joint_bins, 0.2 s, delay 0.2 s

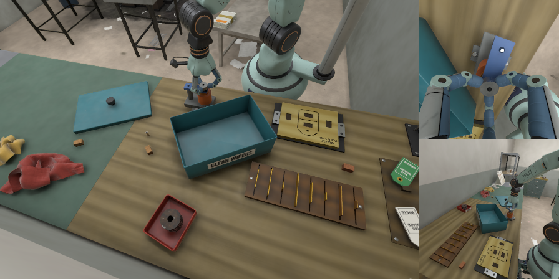R joints 23 -4 123 4 51 150, 304 -135 91, -1 -2 -100, -100 -8 2, 25, tips 0 -20 131, 18 10 132, -18 10 132. Torso joints 167. Base. Camera 747 232 619, -42 -35 -84, -56 83 -6

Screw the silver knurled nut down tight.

128 128 128 128 128 130 42 128 123 130 137 132 133 120 132 133 128 128 128 128
